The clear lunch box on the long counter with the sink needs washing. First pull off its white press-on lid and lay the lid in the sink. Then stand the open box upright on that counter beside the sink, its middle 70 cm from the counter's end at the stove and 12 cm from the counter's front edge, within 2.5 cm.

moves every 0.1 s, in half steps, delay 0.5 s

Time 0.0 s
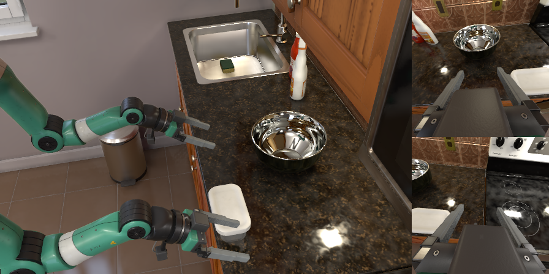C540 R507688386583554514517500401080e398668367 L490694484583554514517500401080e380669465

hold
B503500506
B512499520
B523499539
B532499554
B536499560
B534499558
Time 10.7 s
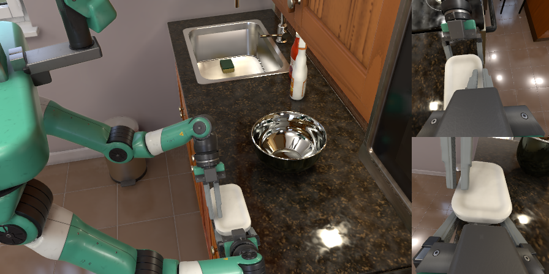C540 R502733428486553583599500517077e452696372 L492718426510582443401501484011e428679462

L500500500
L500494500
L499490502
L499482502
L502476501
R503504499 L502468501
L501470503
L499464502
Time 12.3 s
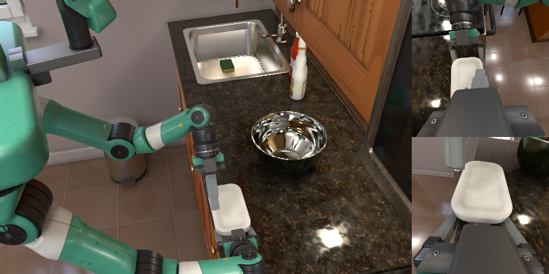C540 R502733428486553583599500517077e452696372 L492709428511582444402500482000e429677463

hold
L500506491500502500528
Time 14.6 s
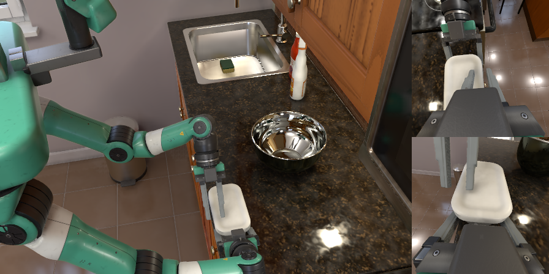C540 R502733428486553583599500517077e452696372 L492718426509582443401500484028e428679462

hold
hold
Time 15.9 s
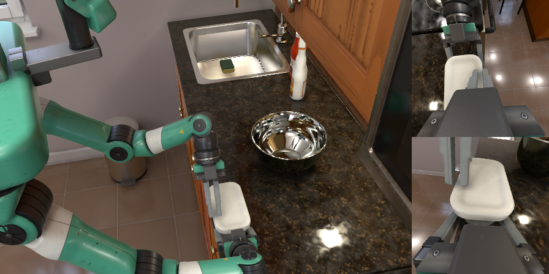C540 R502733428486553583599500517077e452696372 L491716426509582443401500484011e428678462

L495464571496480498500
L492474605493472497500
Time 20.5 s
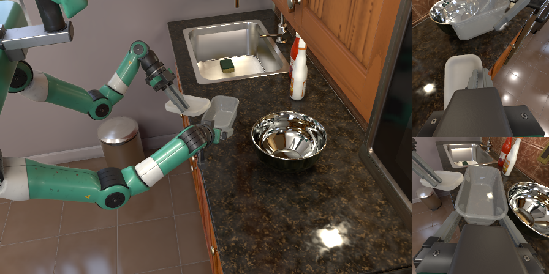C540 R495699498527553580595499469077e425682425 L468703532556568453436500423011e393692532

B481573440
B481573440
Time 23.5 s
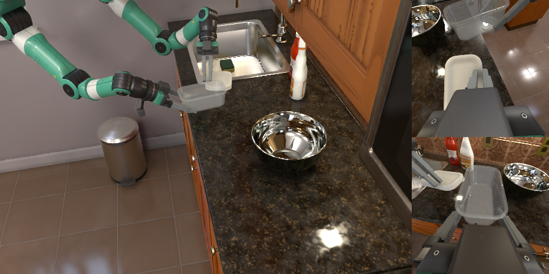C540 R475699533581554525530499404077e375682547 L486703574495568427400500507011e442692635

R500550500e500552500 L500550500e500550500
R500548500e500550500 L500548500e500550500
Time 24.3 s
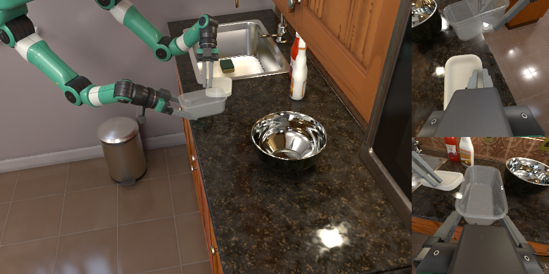C540 R475707533581553525530499405077e375688547 L486711574495568427400500507011e442698635

L531506575495488497500
L544508612493482497500
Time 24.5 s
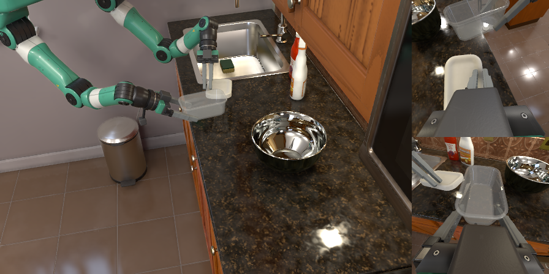C540 R475708533581553525530499405077e375691547 L486712574495568427400500507011e442701635

L550510632493478497500
L552510638493476497500
L550510641494474495500
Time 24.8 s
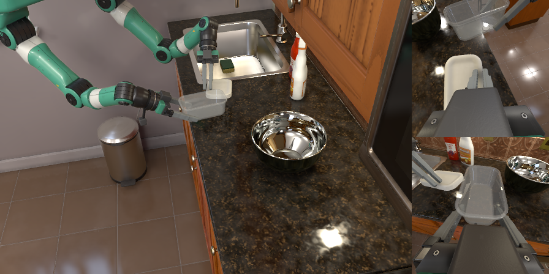C540 R475708533581553525530499405077e375691547 L486712574495568427400500507011e442701635

L549512643494472495500
L546514644494472495500
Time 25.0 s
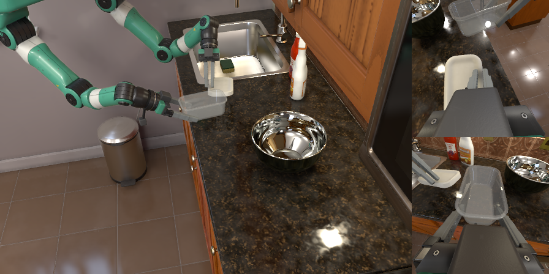C540 R475708533581553525530499405077e375691547 L489712581498567426400501503011e442702638

L546518644494472495500
L545524643495470497500
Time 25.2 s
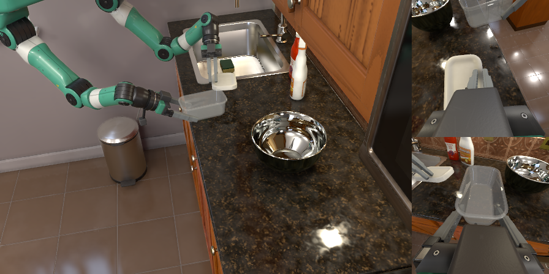C540 R475708533581553525530499405077e375691547 L493713591503565424400502497011e442703643

L543532642496470498500
L539540641500470500500
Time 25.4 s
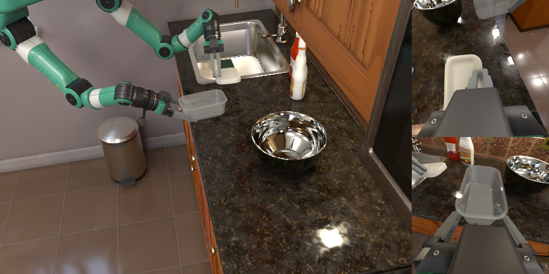C540 R475708533581553525530499405077e375691547 L497714602509564423400503491011e441704649

L537554635502470501500
L534572625505470503500
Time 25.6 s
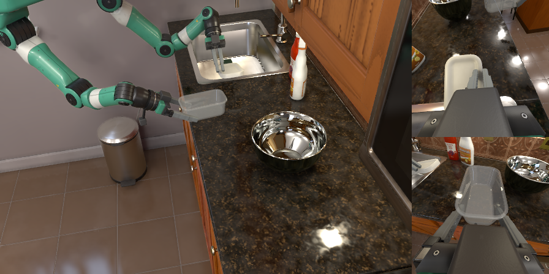C540 R475708533581553525530499405077e375691547 L501715613516562423402504483011e440705655

L528598604510470507500
R502500501 L523620582515470511500
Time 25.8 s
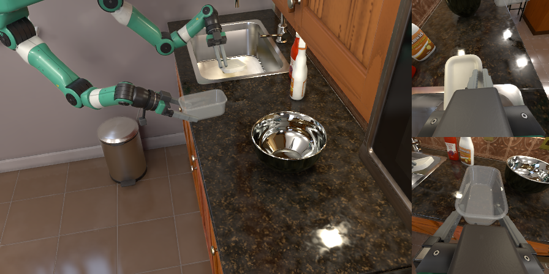C540 R475708533581553525530499405077e375691547 L504717624522560423403504475011e439705660

R506506505500502500500 L519638558518472513500
R515514511 L516650541521474517500
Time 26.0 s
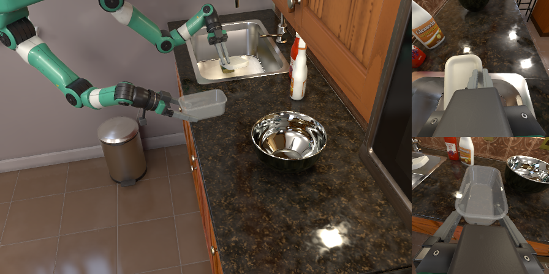C540 R475708533581553525530499405077e375691547 L507720635528560425405504468011e438705665

R520522518501504498500 L514656527523476517500
R525528521501506498500 L511658519524476518500
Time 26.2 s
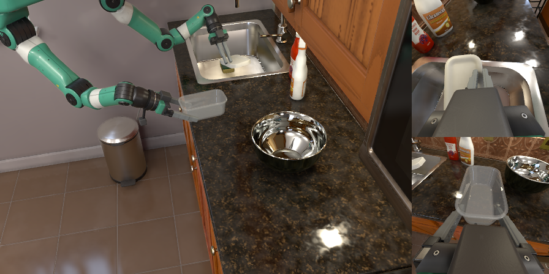C540 R475708533581553525530499405077e375691547 L510725645533561428408503460011e437705669

R527530526 L506658512526478519500
R528532529500506500500 L501652507524480518500
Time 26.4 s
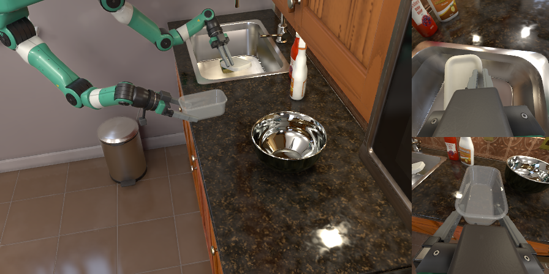C540 R475708533581553525530499405077e375691547 L512735652537564433412502453011e436705670

R528532529500506500500 L498624504518486513500
R528534529500506500500 L500592500513492506500
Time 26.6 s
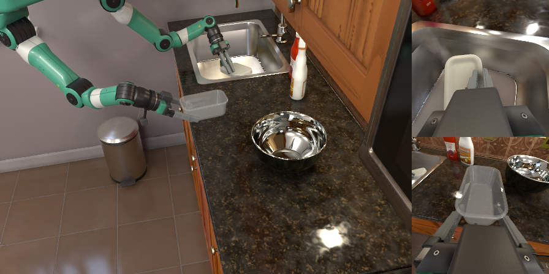C540 R476709534581554524529499404077e375691548 L513746655538569439415500447011e435706670

R528536529501506498500 L500560500
R529534532501506498500 L501540498
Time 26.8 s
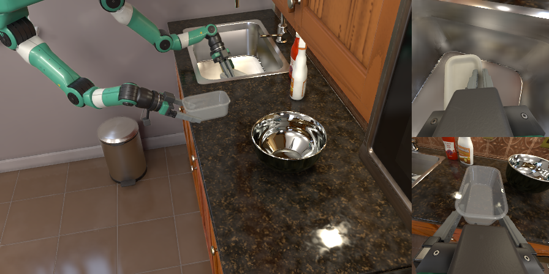C540 R478712536581553523528500404077e376691549 L514759656538574445418499442011e435706669

R527534531501508498500 L500526500
R527534533 L500518500
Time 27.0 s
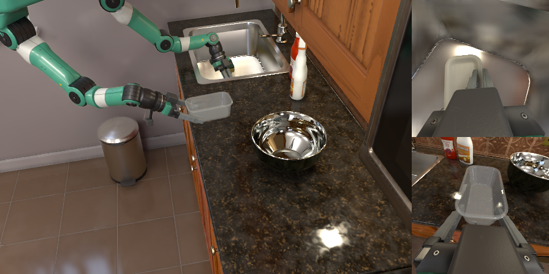C540 R480714538582553522526500403077e376692551 L514771657537579452422499438011e436705668

R525532532500506500500
R525530532500506500500 L500506500500500500515
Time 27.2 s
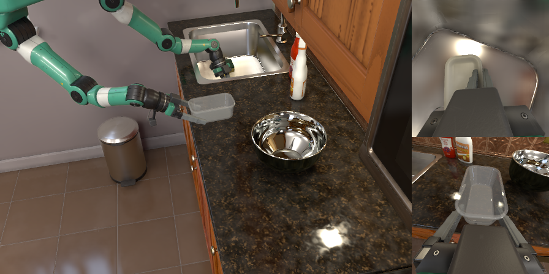C540 R482717541582553520524500403077e377692553 L514778657537581455423500436011e438704667

R522530528500506500500
R520530527500506500500
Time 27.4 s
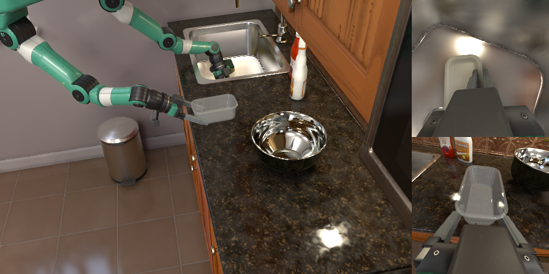C540 R485720543583553519523500403077e378692554 L514781657537582456423500436011e440703667

R514530518 L497504496499500502500
R506530510
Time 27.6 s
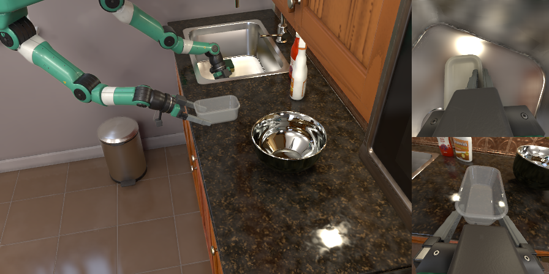C540 R487723546583553518521500402077e379692556 L514782657537582456423500436011e441701668

R503526504
R500522500
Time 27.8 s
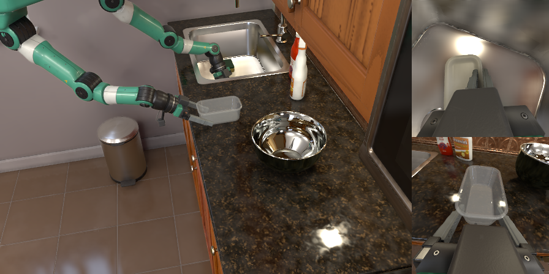C540 R489725548583553516519500402077e380691558 L514782657537582456423500436011e442701668

R500516500
R500512500
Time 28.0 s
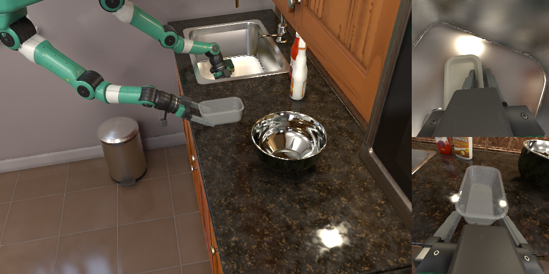C540 R490727550583553515518500402077e381691559 L514782657537582456423500436026e442701668

hold
R500504500
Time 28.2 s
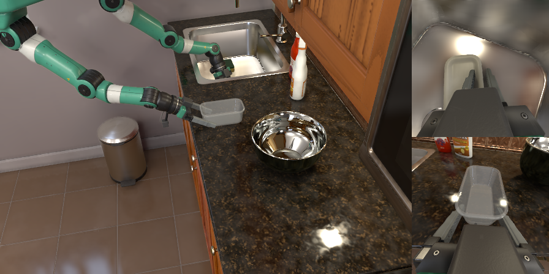C540 R491730551583553515517500401077e381690560 L514782657537582456423500436026e442701668

hold
hold
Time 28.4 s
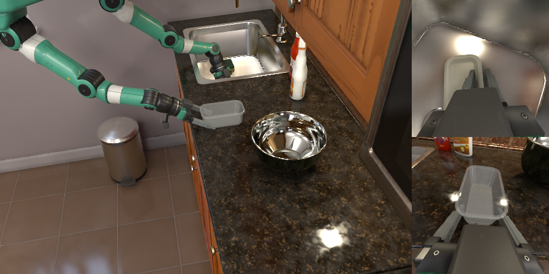C540 R491732551583553515517500401077e382690560 L514782657537582456423500436026e442701668

hold
R500502500502500501510 L499492497
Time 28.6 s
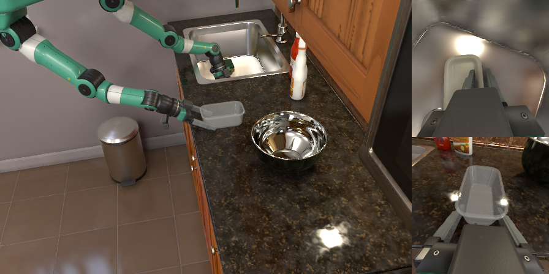C540 R491733551583553514517500401077e382689560 L514782657537582456423500436026e442701668

L499478497
L504450497498500499500
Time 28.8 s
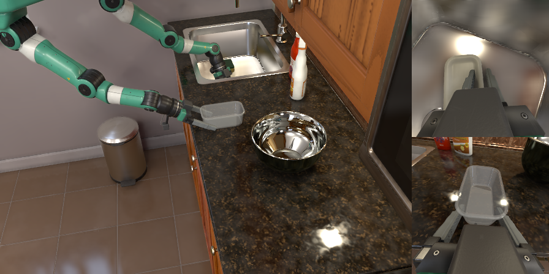C540 R491733551584553514517500401077e382689560 L514782657537582456423500436026e442701668

L509426500495500497500
L511404501491502496500
R498500499 L509390500489502495540
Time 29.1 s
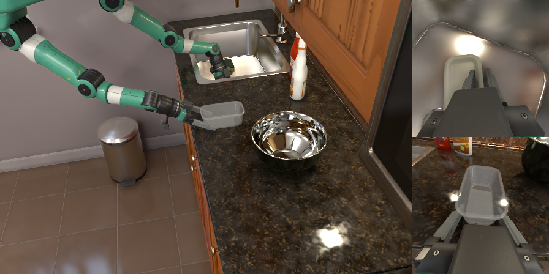C540 R491733551584553514517500401077e382690560 L514782657537582456423500436026e442701668

R490500497 L506378501490502493540
R480500495 L503370499490500493540
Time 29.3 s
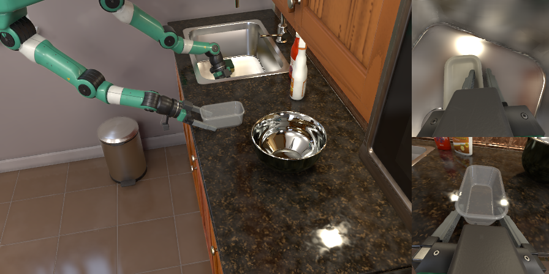C540 R491733551584553515517500401080e382690560 L514781657537582456423500436026e441702668

R463498493 L501364498490500493540
R451494492 L497362496490500493537
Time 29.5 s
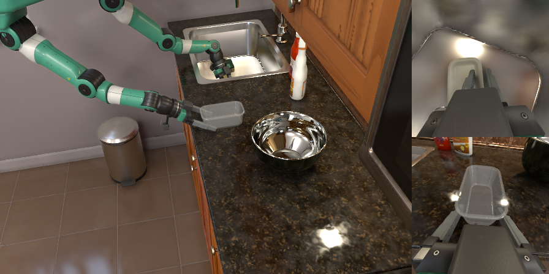C540 R491733551584553515517500401080e382689560 L515776657537581455423500436026e438704667

R436488490 L495364496490500493500
R428478488 L494368495491500491500
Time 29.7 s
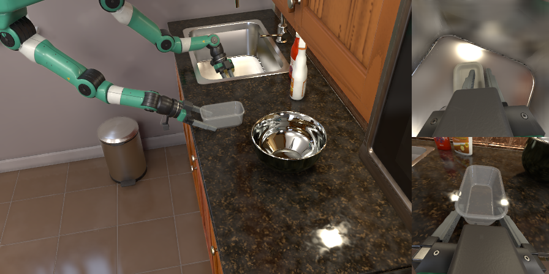C540 R491733551584553515517501401080e382689560 L516768657538580453423499436026e437705667

R428468488 L493374497493500492500
R433460488 L493386497493500492500
